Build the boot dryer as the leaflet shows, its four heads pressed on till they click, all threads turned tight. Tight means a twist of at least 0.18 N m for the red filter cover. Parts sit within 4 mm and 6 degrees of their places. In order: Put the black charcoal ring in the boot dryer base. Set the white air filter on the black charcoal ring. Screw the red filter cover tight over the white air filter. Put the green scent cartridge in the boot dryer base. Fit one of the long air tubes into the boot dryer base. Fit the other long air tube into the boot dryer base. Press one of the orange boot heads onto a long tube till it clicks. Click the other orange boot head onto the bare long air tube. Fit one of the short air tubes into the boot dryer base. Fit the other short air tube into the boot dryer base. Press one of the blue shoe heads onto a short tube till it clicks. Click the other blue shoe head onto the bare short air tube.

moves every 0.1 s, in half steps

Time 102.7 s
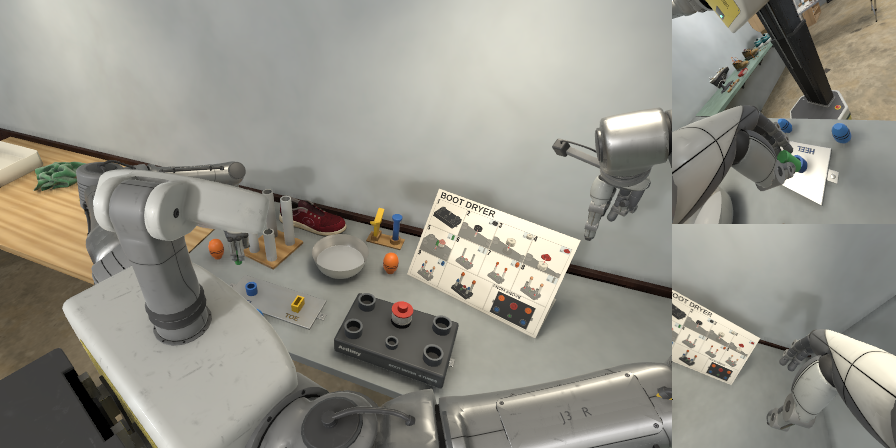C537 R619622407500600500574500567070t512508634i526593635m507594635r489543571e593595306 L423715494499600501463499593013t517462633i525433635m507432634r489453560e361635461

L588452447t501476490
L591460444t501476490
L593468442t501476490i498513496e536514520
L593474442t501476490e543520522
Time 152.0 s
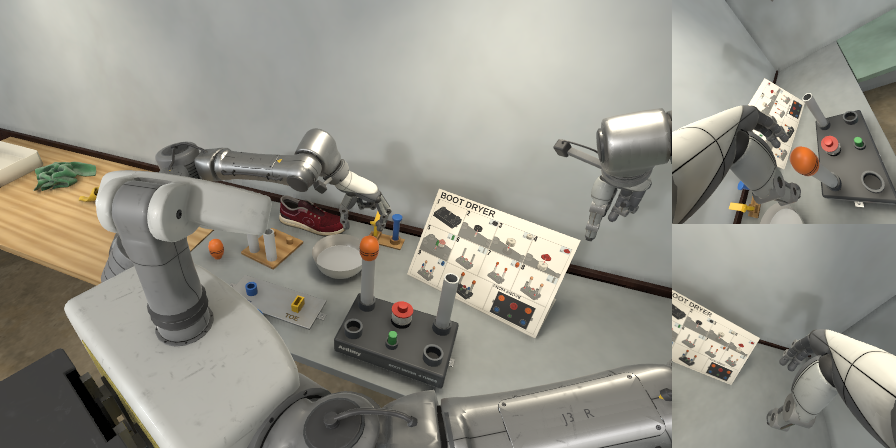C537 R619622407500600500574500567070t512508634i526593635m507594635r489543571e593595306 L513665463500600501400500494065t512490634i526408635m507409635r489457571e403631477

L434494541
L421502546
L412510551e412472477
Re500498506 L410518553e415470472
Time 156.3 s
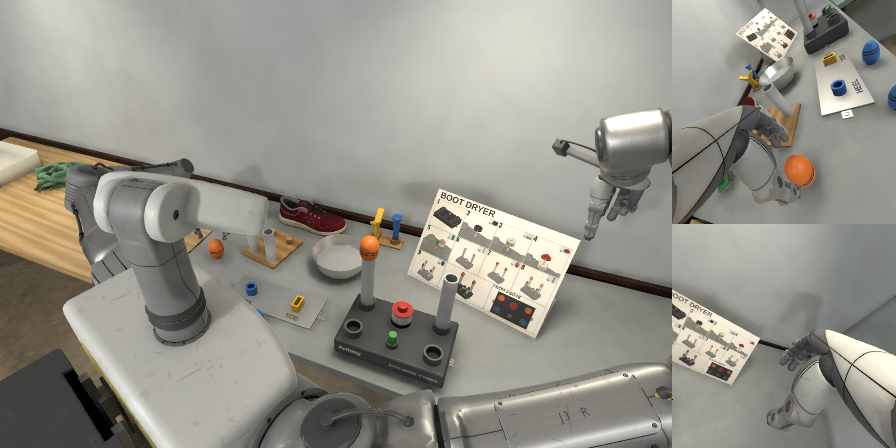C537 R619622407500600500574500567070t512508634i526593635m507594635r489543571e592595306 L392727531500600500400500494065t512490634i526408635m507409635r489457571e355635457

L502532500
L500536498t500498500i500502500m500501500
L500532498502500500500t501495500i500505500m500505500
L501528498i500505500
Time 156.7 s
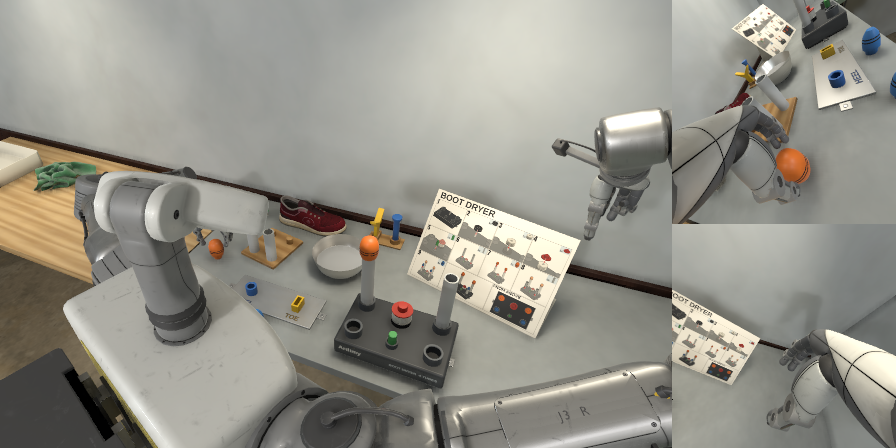C537 R619622407500600500574500567070t512508634i526593635m507594635r489543571e592595306 L392735531500600500400500494059t512487634i526412635m507412635r489457571e358642458

L500520498i500502500m500501500
L501514496t501483498i499508499m500507499r500500498
Lt500499500i500501500m500501500r499500500
L500500498t500489499i500507500m500507499r500500499
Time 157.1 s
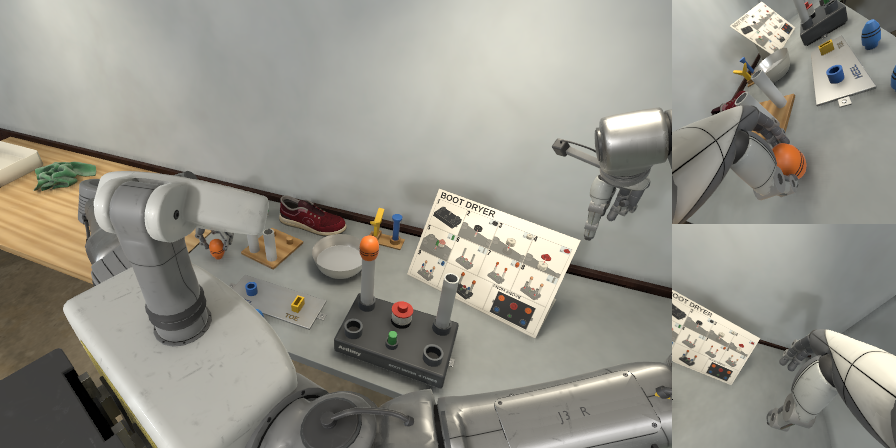C537 R619622407500600500574500567070t512508634i526593635m507594635r489543571e592595306 L392738531500600500400500494048t514480634i525416635m507415635r489457571e359645458

L500498498t499506501i501498501m500498501r500500501
Lt501487498i500506499m500506499r500500499
Lt502472493i499513498m500513497r500500497
Lt504458485i498521495m500521493
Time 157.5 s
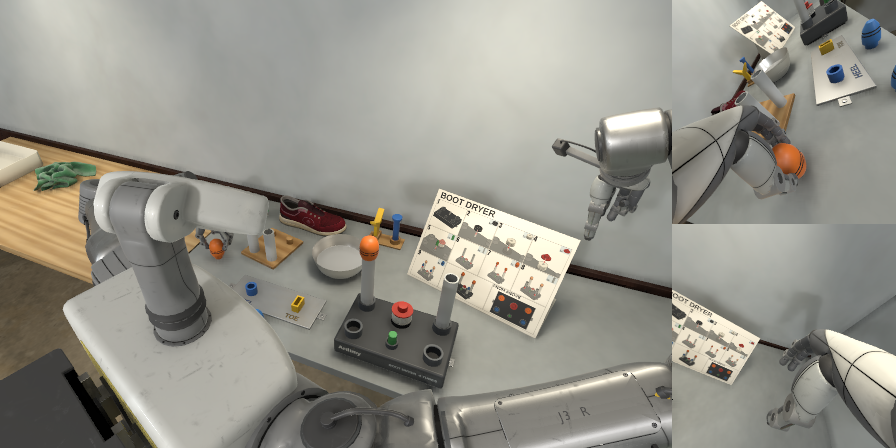C537 R619622407500600500574500567070t512508634i526593635m507594635r489543571e592595306 L392738531500600500400500494042t514477634i526419635m507417635r489457569e359645458

Lt504461486r500500497
Lt504461486i497522495m499522493r500500497
Lt504461486r500500497
Lt504461485r500499497
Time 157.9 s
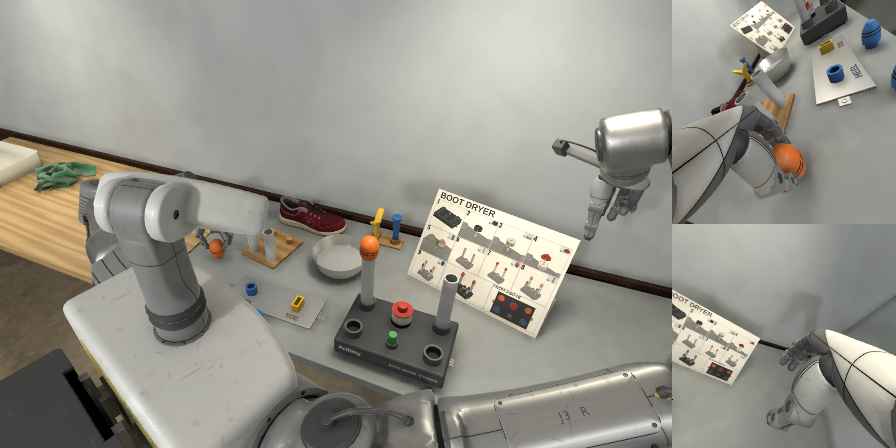C537 R619622407500600500574500567070t512508634i526593635m507594635r489543571e592595306 L392738531500600500400500494041t514476634i526420635m506418635r489457565e359645458

Lt504460485i498521495r500499497
Lt504460485r500499497
L501486496t504460485r500499497
L503470495t504460485
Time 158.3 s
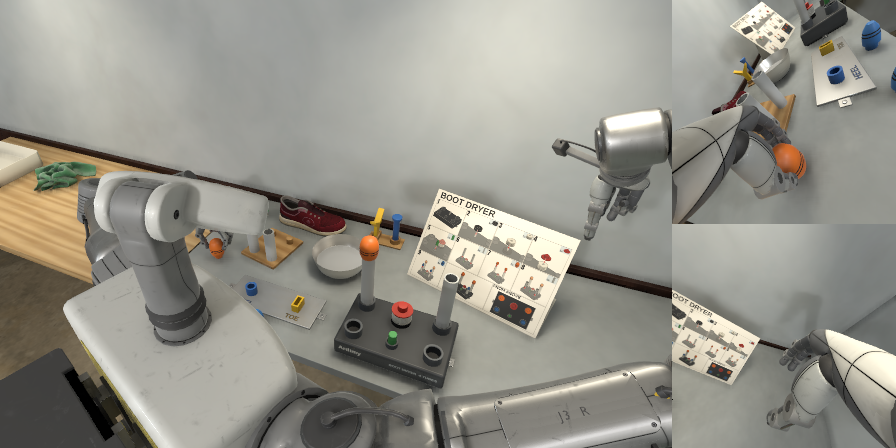C537 R619622407500600500574500567070t512508634i526593635m507594635r489543571e592595306 L392737531500600500400500494041t514476634i526420635m506418635r489455561e358644458

L511454493t504460485r500499499
L526440487t504460485r500498499
L542432479t504460485
L559428471t504460485e489434497
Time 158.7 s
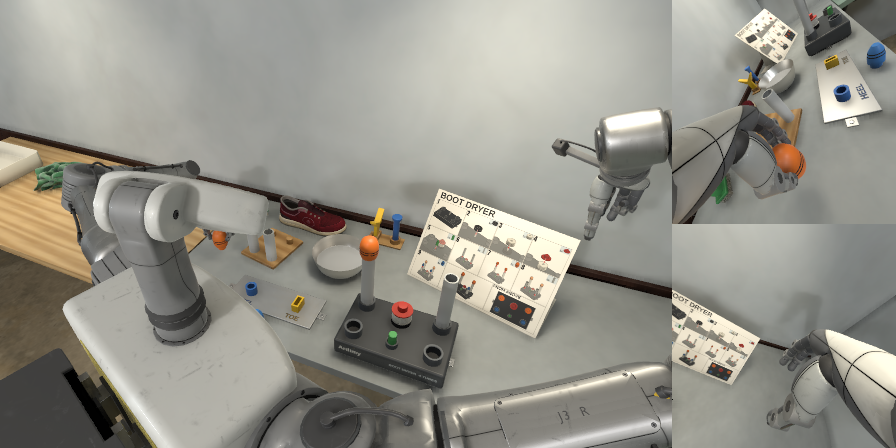C537 R619622407500600500574500567070t512508634i526593635m507594635r489543571e592595306 L399724528500600500400500494041t514476634i526420635m506418635r489453560e354634457

L572428468t504460485e496438499
L578430466t504460485e500446500
L582436463t504460485
L584438463t503460485
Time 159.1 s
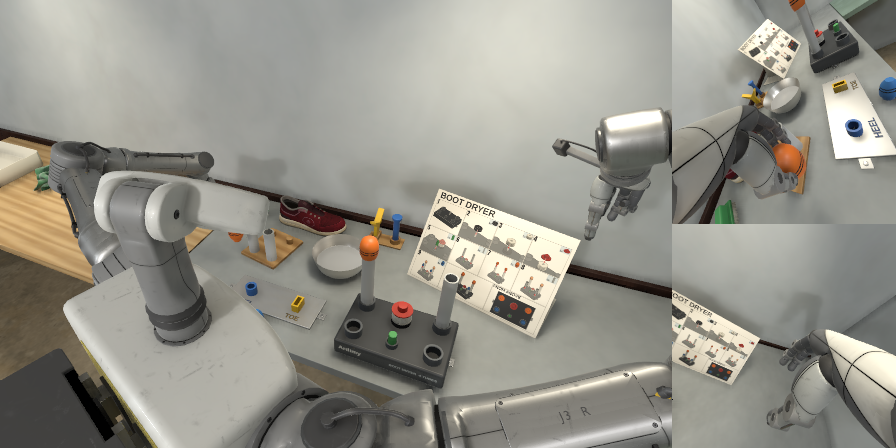C537 R619622407500600500574500567070t512508634i526593635m507594635r489543571e592594306 L417710521500600500400500494041t514476634i526420635m506418635r489453560e353620456

L585440462t503460485
L586442464t503460485
L586444464t503460485
L588444464t503460485
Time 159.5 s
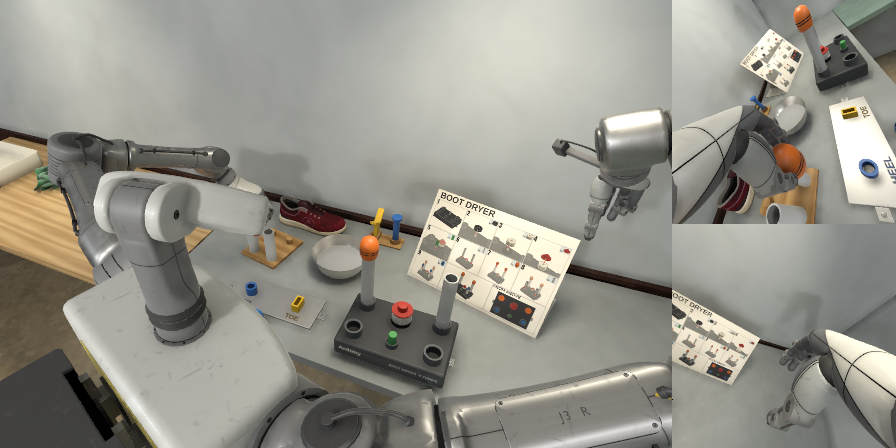C537 R619622407500600500574500567070t512508634i526593635m507594635r489543571e592594306 L436698514500600500400500494041t514476634i526420635m506418635r489453560e355615456

L589446461t503460485
L589450461t503460485
L591452461t503460485
L592452463t503460485
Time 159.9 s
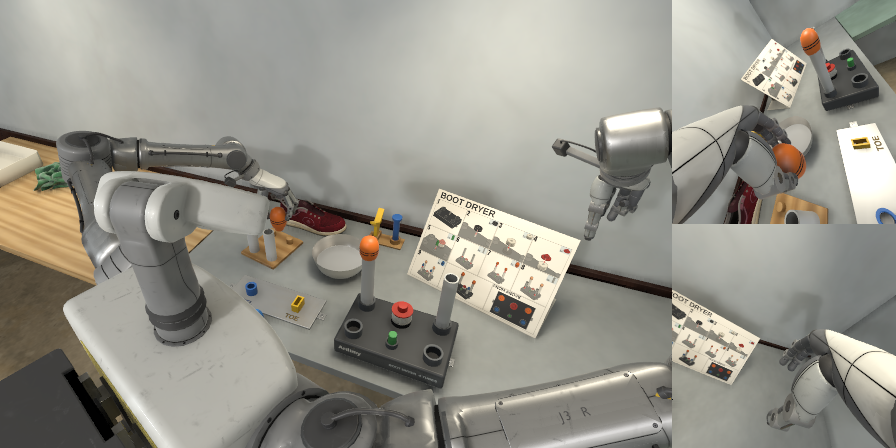C537 R619622407500600500574500567070t512508634i526593635m507594635r489543571e592594306 L456688506500600500400500494041t514476634i526420635m506418635r489453560e358616459

L592454463t503460485
L594456462t503460485e549520533
L594458462t503460485
L594460462t503460485
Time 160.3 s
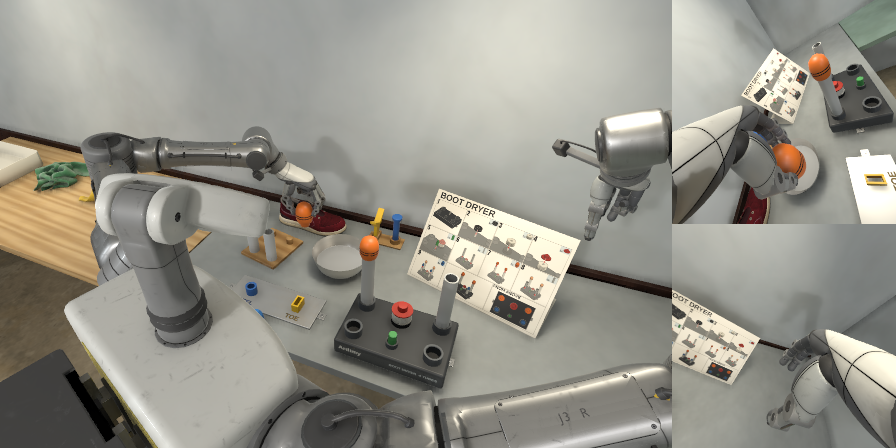C537 R619622407500600500574500567070t512508634i526593635m507594635r489543571e592595306 L476678498500600500400500494041t514476634i526420635m506418635r489453560e368620465

L596464462t503460485
L596466462t503460485
L596468462t503460485
L595472460t503460485
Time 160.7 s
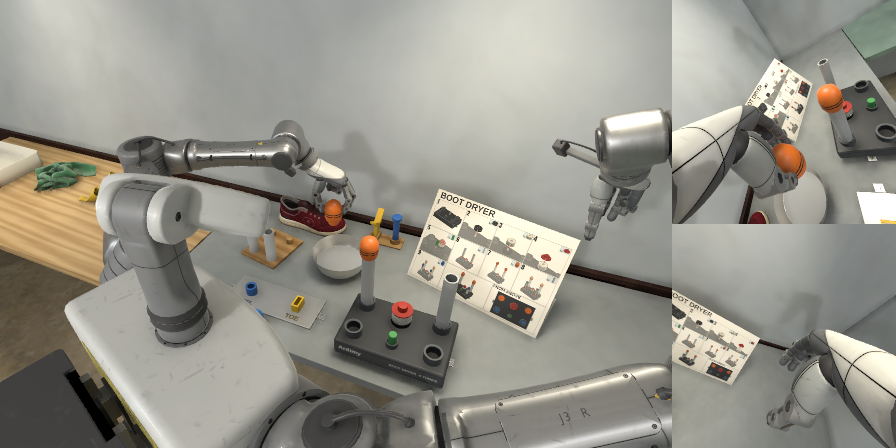C537 R619622407500600500574500567070t512508634i526593635m507594635r489543571e592595306 L498672491500600500400500494041t514476634i526420635m506418635r489453560e384625473

L597476458t503460485
L596478456t503460485
L596482454t503460485
L593486450t503460485
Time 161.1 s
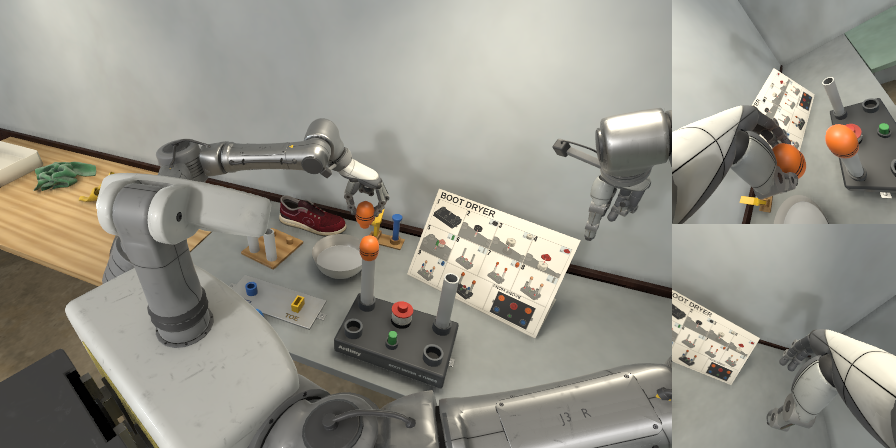C537 R619622407500600500574500567070t512508634i526593635m507594635r489543571e592595306 L519668481500600500400500494041t514476634i526420635m506418635r489453560e404630477

L591488444t503460485e596506505
L588490439t503460485
L585492434t503460485
L580496431t502460485
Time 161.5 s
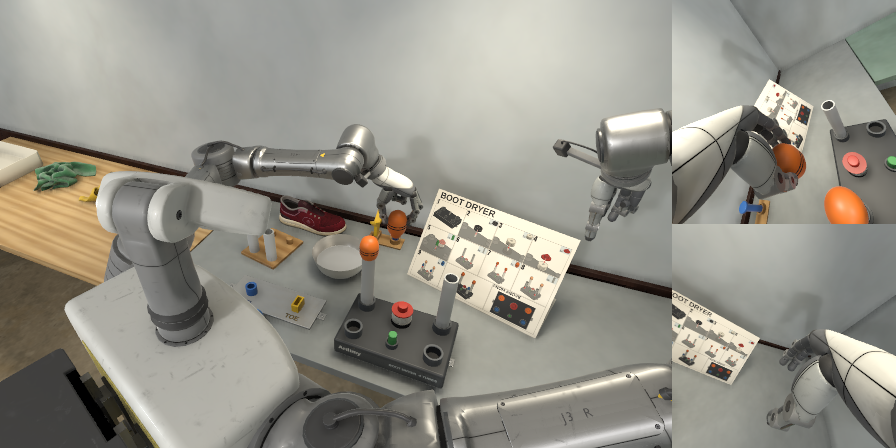C537 R619622407500600500574500567070t512508634i526593635m507594635r489543571e592594306 L539666468499600500400499494041t514476634i526420635m506418635r489453560e424631477

L579496427t502460485
L574498424t502460485
L571502423t502460485
L570506423t502460485
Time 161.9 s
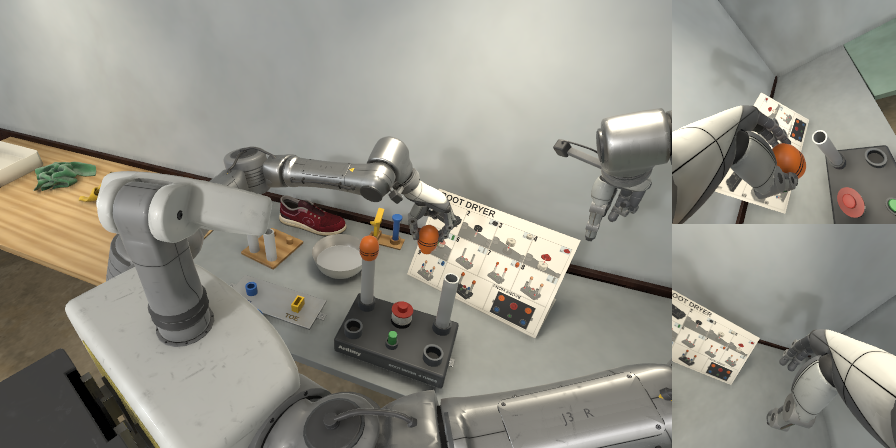C537 R619622407500600500574500567070t512508634i526593635m507594635r489543571e592594306 L556667452499600500400499494041t514476634i526420635m506418635r489453560e444633474

L563512429t502460485
L553516439t502460485
L540520455t502460485e551512475
L528520472t502460485e536512481
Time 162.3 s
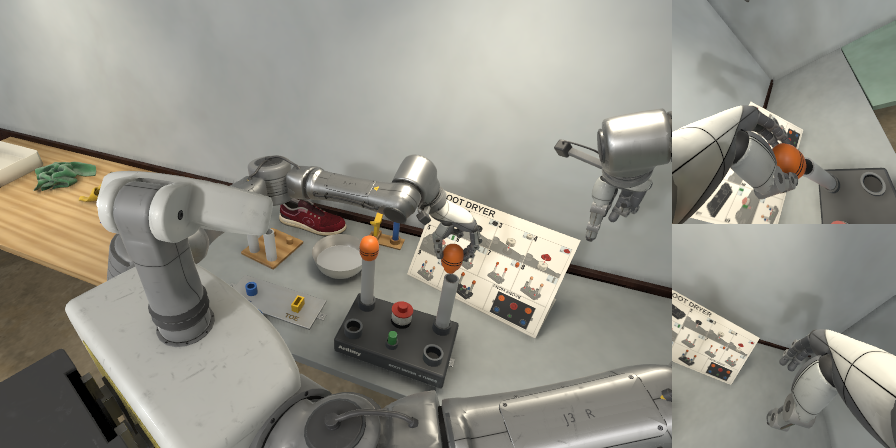C537 R620622407500600500574500567070t512508634i526593635m507594635r489543571e592594306 L567671440499600500400499494041t514476634i526420635m506418635r489453560e458635468

L515512486t502460485e520508489
Lt502460485
L498498499t502460485
Lt502460485m500521494
Lt502460485
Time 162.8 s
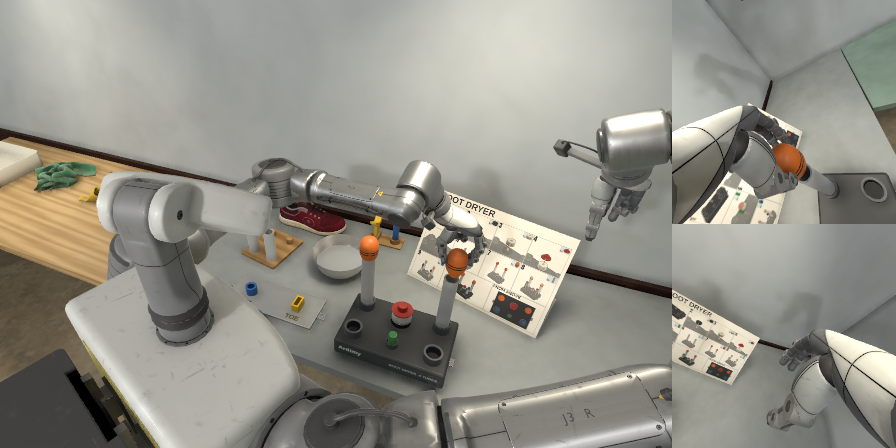C537 R619622407500600500574500567070t512508634i526593635m507594635r489543571e592594306 L569672439500600500400500494041t514476634i526420635m506418635r489453560e460636466

Lt502460485
Lt502460485
Lt502460485
Lt502460485
L492498502t502460485
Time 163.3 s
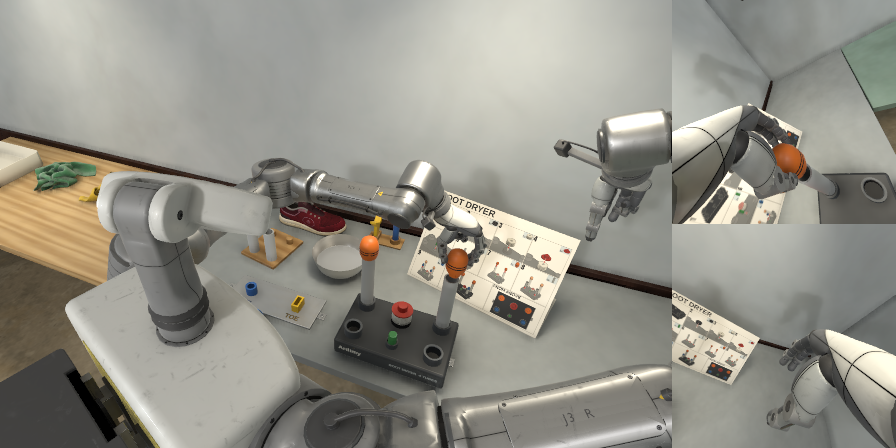C537 R619622407500600500574500567070t512508634i526593635m507594635r489543571e592594306 L569672439500600500400500494041t514476634i527420635m507418635r489453560e460636466

L491498504t502460485
Lt502460485
Lt502460485
L498498499t502460485
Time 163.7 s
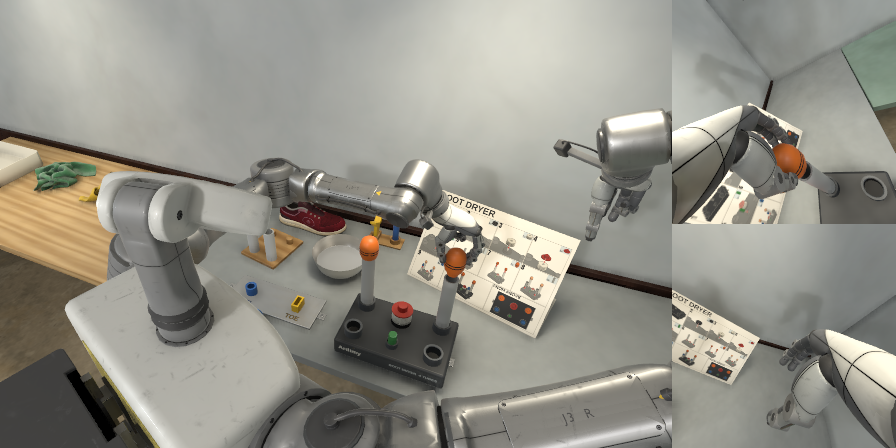C537 R619622407500600500574500567070t512508634i526593635m507594635r489543571e592594306 L568672439500600500400500494041t514476634i527420635m507418635r489453560e459636467

Lt502460485
L496500499t502460485
L494502500t502460485
L494504501t502460485
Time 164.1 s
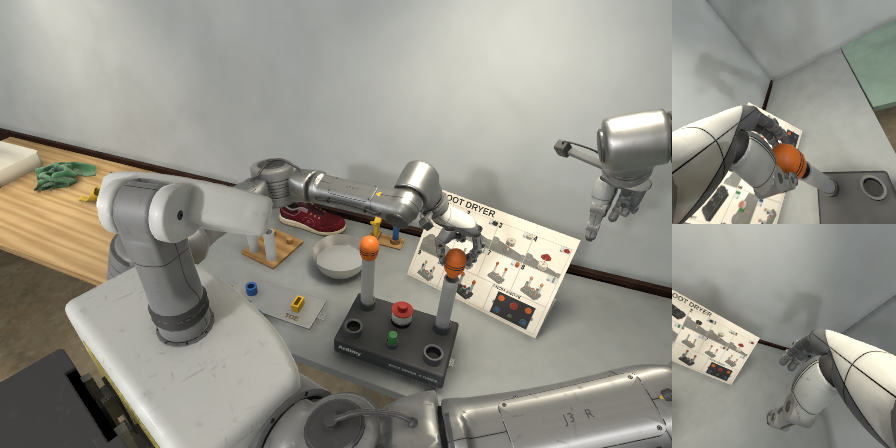C537 R619622407500600500574500567070t512508634i526593635m507594635r489543571e592594306 L568673439500600500400500494041t514476634i527420635m507418635r489453560e459637467

L496508501t502460485
L496512501t502460485m500521493
L498514499t502460485
L498514499t502460485
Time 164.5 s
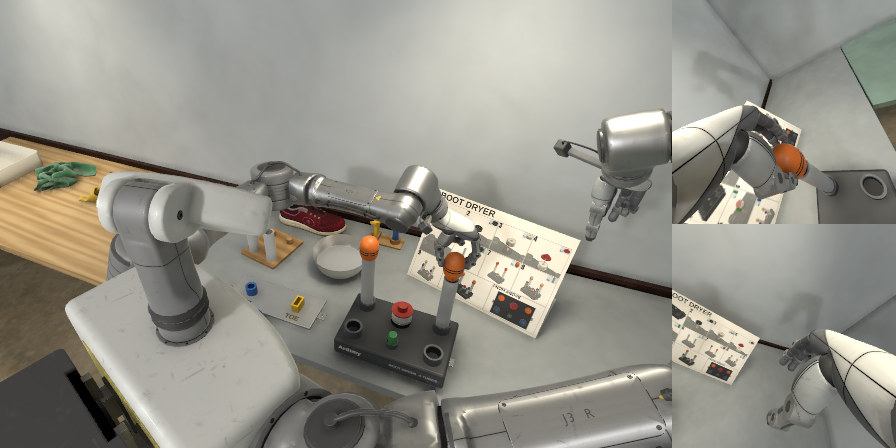C537 R619622407500600500574500567070t512508634i526593635m507594635r489543571e592594306 L568676439500600500400500494041t514476634i527420635m508418635r489453560e459638467

L496514499t502460485
L496514501t502460485
L496512501t502460485
L496512499t502460485
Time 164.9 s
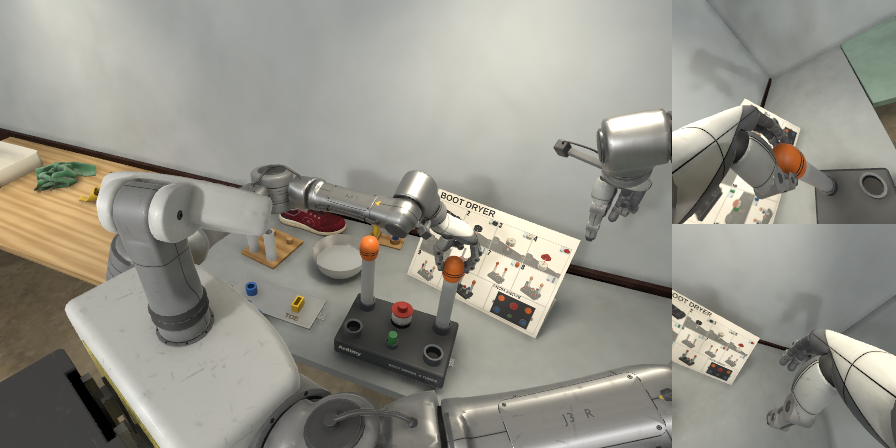C537 R619622407500600500574500567070t512508634i526593635m507594635r489543571e592594306 L568679439500600500400500494041t514476634i527420635m508418635r489453560e459641466

L498510499t502460485
L496514499t502460485
L496518501t502460485
L497524503t502460485
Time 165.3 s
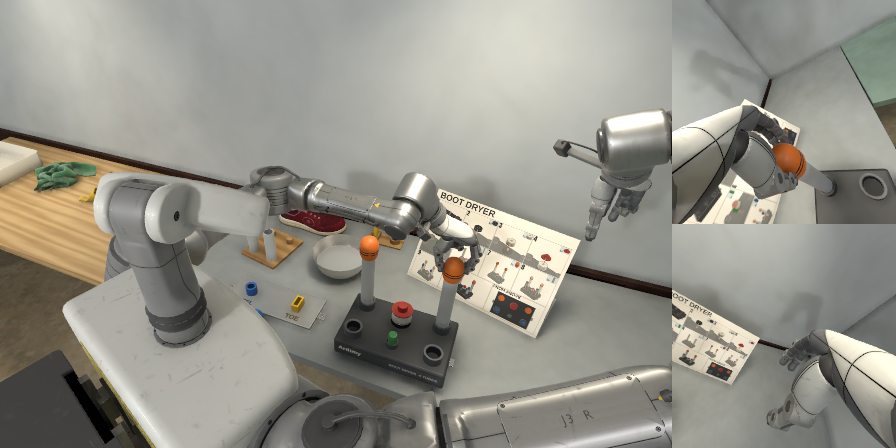C537 R619622407500600500574500567070t512508634i526593635m507594635r489543571e592594306 L568679439501600500400501494041t514477634i527420635m508418635r489453560e459641466

L497528503t502460485i496520495
L497528503t504459485i497520495m498520494
L497528503t504459485
Lt504459485
Lt504459485
Lt504459485
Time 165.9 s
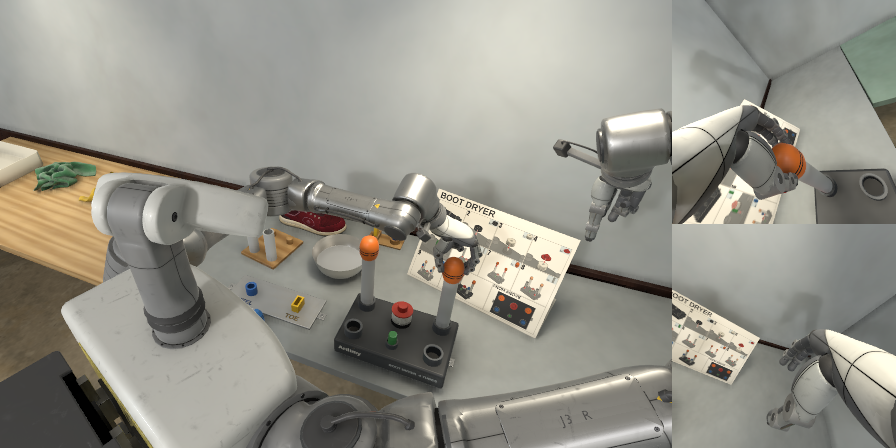C537 R619622407500600500574500567070t512508634i526593635m507594635r489543571e593595306 L568680439501600501400501494041t514477634i527420635m507418635r489453560e459642466

L497518503t504459485
L496504501500500500500t504459485
L496498501t502478495i498510499m500511498
L496498501t500500499i500501500m500501500
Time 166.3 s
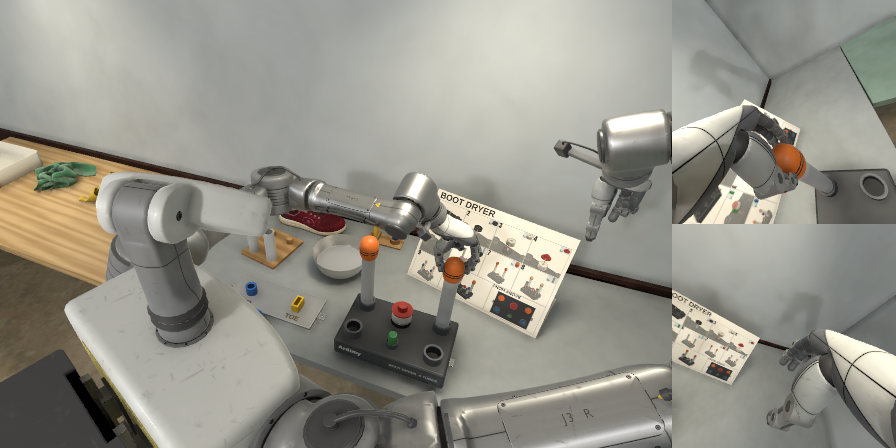C537 R620623407500600500574500567070t512508634i526593635m507594635r489543571e592595306 L568679439501600500400501494042t514477634i526419635m507417635r489453560e459641466

L496498499t500501500i500500499m500500499
Li500500499
Lt500499500i500499500m500499500
Lt500499500i500499500m500499500
Lt499503499i500495500m500495500
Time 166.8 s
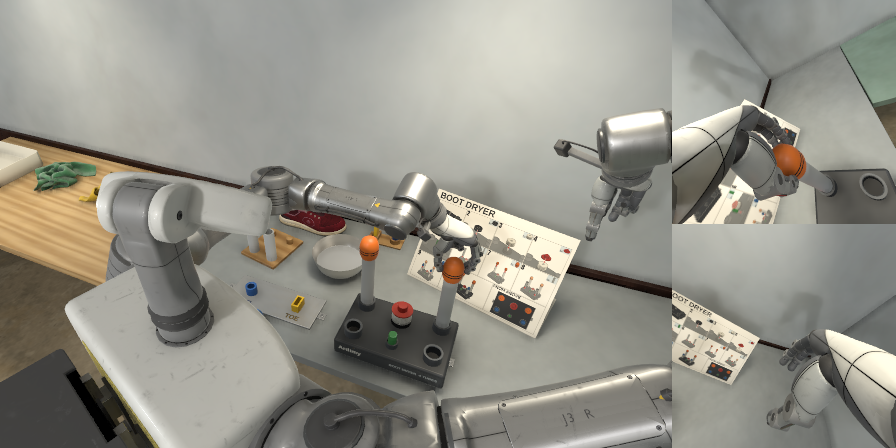C537 R619622407500600500574500567070t512508634i526593635m507594635r489543571e592594306 L568679439501600501400501494046t514480634i527418635m507416635r489453560e459641466

Lt498510500i499492500m500490500r500502505
Lt498512500i499490500m500490500
Lt499507501i499494501m500494501r500501506
Li500498500m500499500r500501506
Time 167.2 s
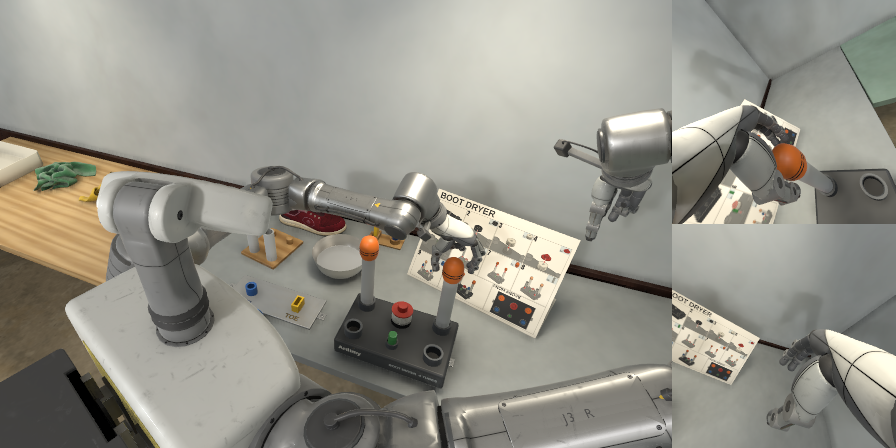C537 R619622407500600500574500567070t512508634i526593635m507594635r489543571e592594306 L568679439501600501400501494067t512490634i526408635m507406635r489455565e459641466

Li500501500m500502500r500501505
Lt500499500m500503500r500502504
Lr500501502
hold
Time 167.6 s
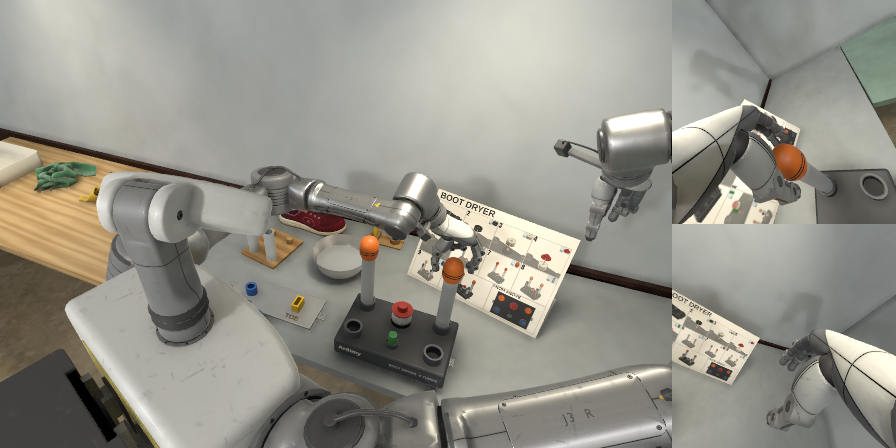C537 R619622407500600500574500567070t512508634i526593635m507594635r489543571e592594306 L568679439501600501400501494065t512490634i526409635m507408635r489457571e459641466

hold
hold
hold
hold
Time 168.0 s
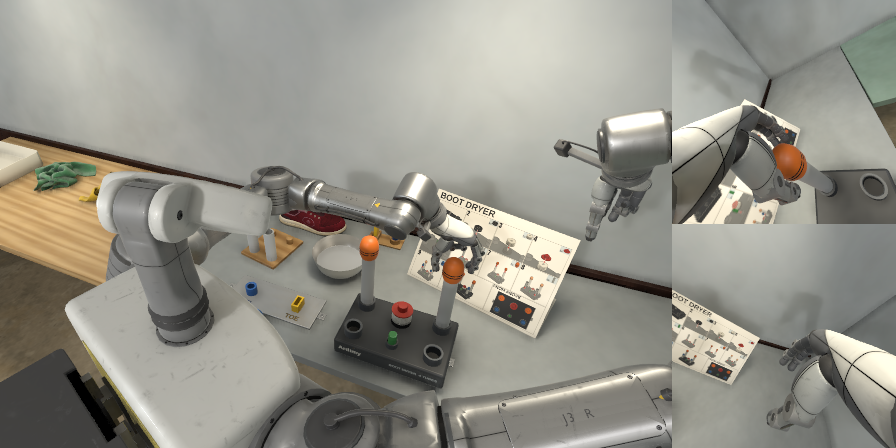C537 R619622407500600500574500567070t512508634i526593635m507594635r489543571e592594306 L568679439501600501400501494064t512489634i526409635m507408635r489457571e459641466

hold
hold
hold
hold
L496478499
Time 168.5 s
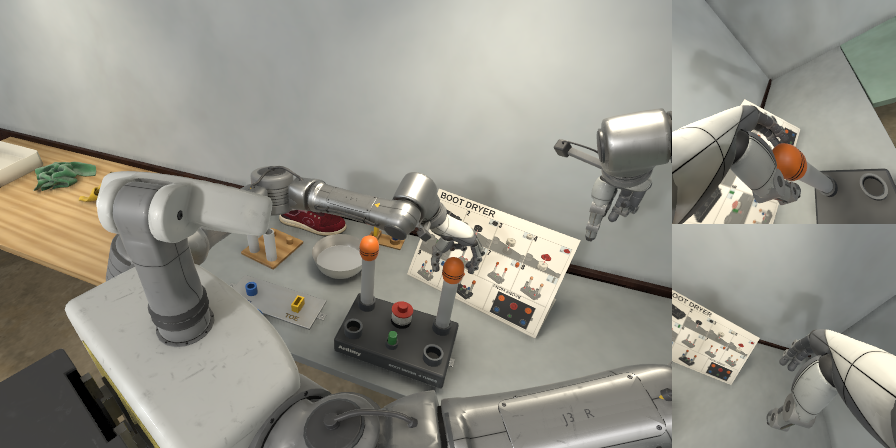C537 R619622407500600500574500567070t512508634i526593635m507594635r489543571e592594306 L568679439501600501400501494064t512489634i526409635m507408635r489457571e459641466

L496458499t500499500i500502500m500502500
L496448501t501496500i500505500m500505500
L494446501500504500500i500505500
L487452505t501496500i500505500m500505500
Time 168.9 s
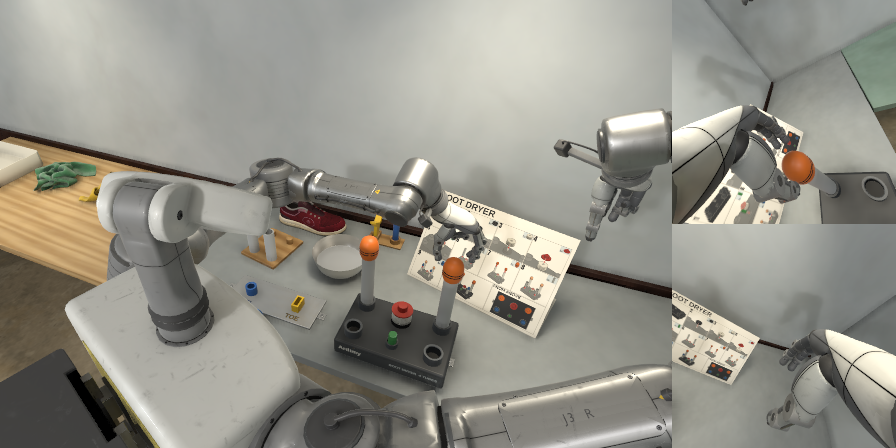C537 R619622407500600500574500567070t512508634i526593635m507594635r489543571e592594306 L568670439501600501400501495057t512487634i526413635m507412635r489457571e459636467

L479462514500504500500t500501500i500501500m500501500
L464468528500504500500t500490499i499505500m500505499r500500499e471480515
L448476538500506500500t500499500i500501500m500501500r500500501e450482523
Re502508510 L431484552500506500500t500496500i500502500m500502500e431488529
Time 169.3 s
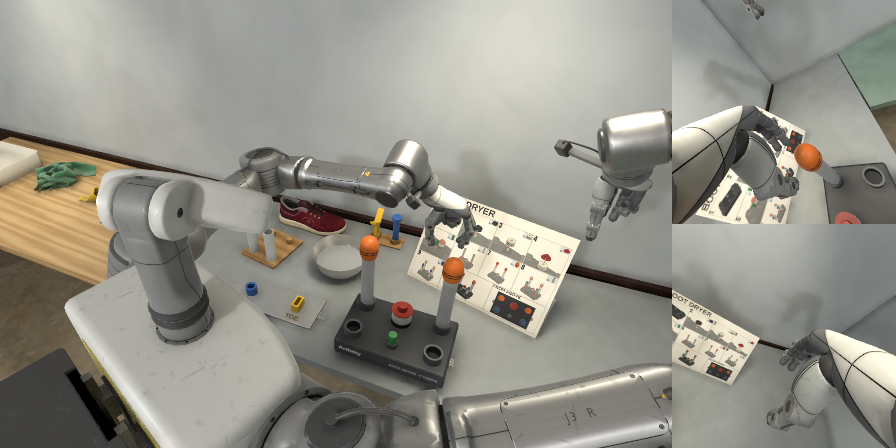C537 R619622407500600500574500567070t512508634i526593635m507594635r489543571e593594305 L561663445501600501400501499047t513481634i525417635m507417635r489457571e452631471

L418492559498508500500t500502500i500499500m500499500r500500501
L413498563498508500500
L411504565500508502500
L411512565500508502500
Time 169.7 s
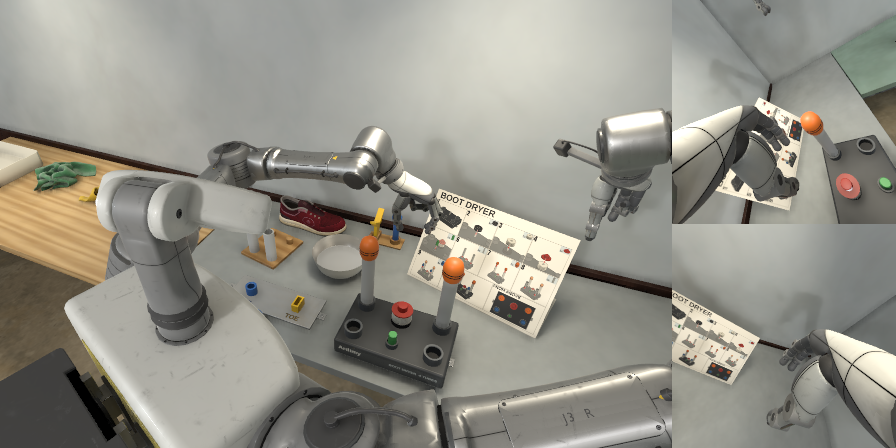C537 R619622407500600500574500567070t512508634i526593635m507594635r489543571e593595306 L543662458501600501400501505050t513482634i525416635m507416635r489457572e432630477

L411516563499508502500
L410520561499508502500
L412522561500508500500
L412526559500508500500
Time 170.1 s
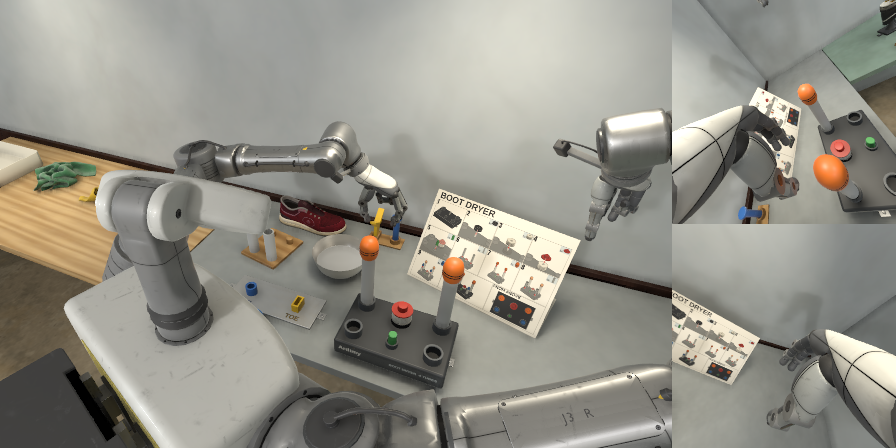C537 R619622407500600500574500567070t512508634i526593635m507594635r489543571e593595306 L524667472501600501401501511050t513483634i525416635m507416635r489457572e411631478

L411530555499508502500e426494494
L413532555499508502500
L414536552500508502500
L414540550500506500500
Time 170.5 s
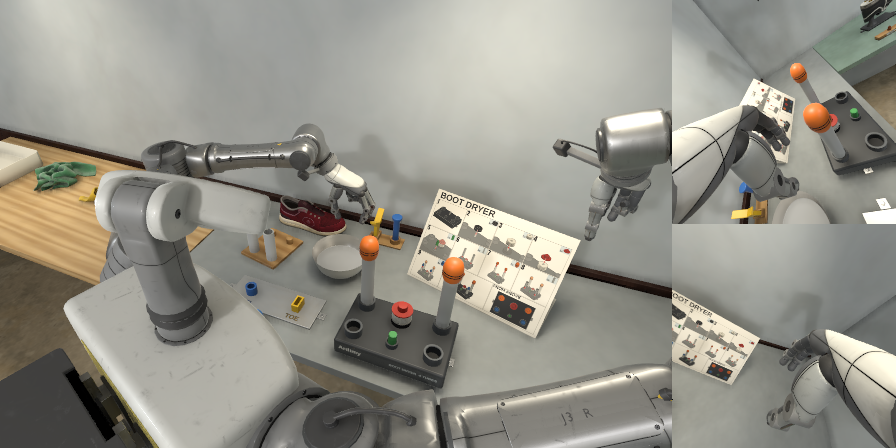C537 R619622407500600500574500567070t512508634i526593635m507594635r489543571e593595306 L505674484501600500401500517050t513483634i525416635m507416635r489457572e393630475

L414540550500506500500
L414544550500508502500
L415546550500508502500
L417546549500506502500
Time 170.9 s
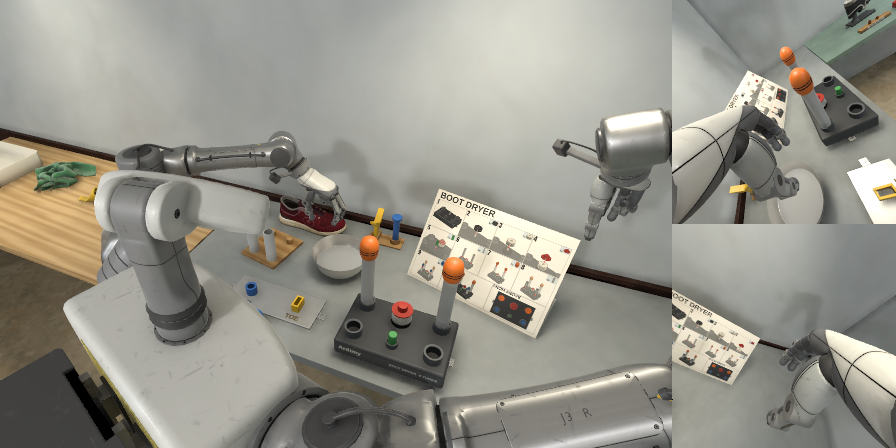C537 R619622407500600500574500567070t512508634i526593635m507594635r489543571e593595306 L486684496501600500403501523050t513483634i525416635m507416635r489457572e380630471

L417544549500506502500e466502486
L417544549500508500500e477506489
L416544552500508500500e481512490
L418546551500506502500e486512493
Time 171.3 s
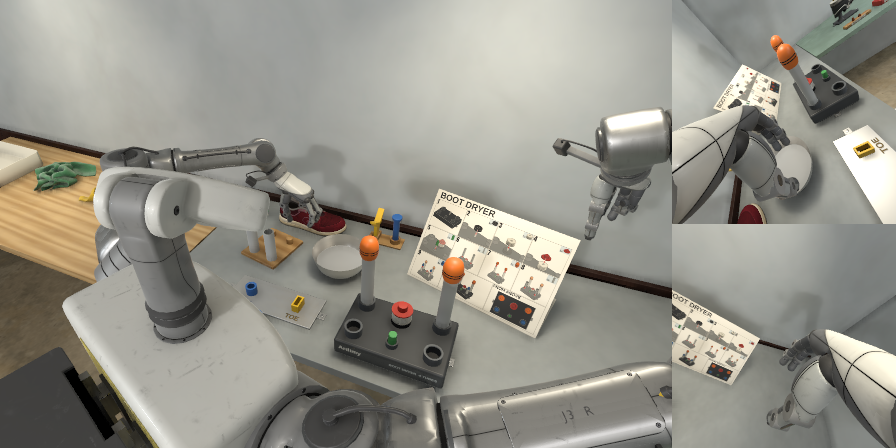C537 R619622407500600500574500567070t512508634i526593635m507594635r489543571e593594306 L468694507501600500404501528050t513483634i525416635m507416635r489457572e373631468

L418546551500506502500
L420542553500506502500
L424540552500506502500
L432540544500506502500
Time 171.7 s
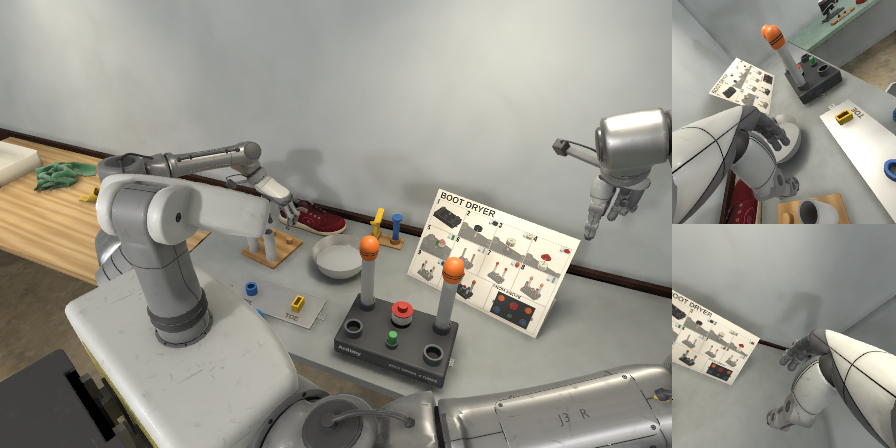C537 R619622407500600500574500567070t512508634i526593635m507594635r489543571e593596306 L450705519501600499405501532050t513483634i525416635m507416635r489457572e371635467

L443534537
L461528524502504501500
L473520515
L487510505
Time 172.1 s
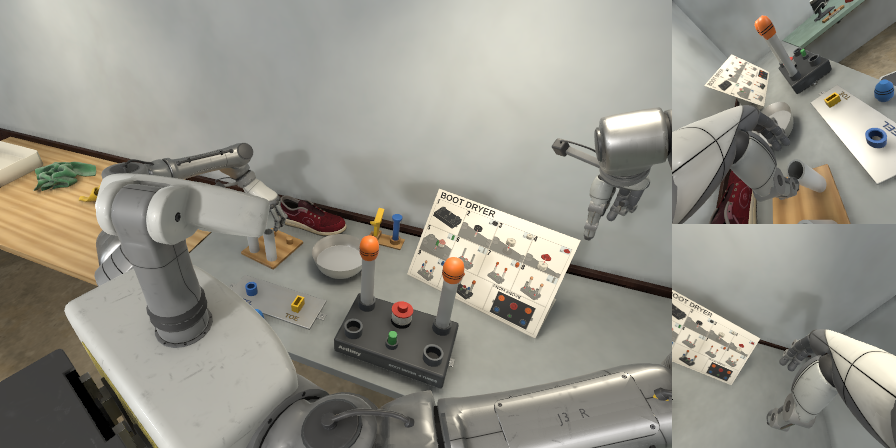C537 R619622407500600500574500567070t512508634i526593635m507594635r489543571e593596306 L441712526500600500406500535050t513483634i525416635m507416635r489457572e372639467

L496500501500500500500
hold
hold
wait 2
L501496496
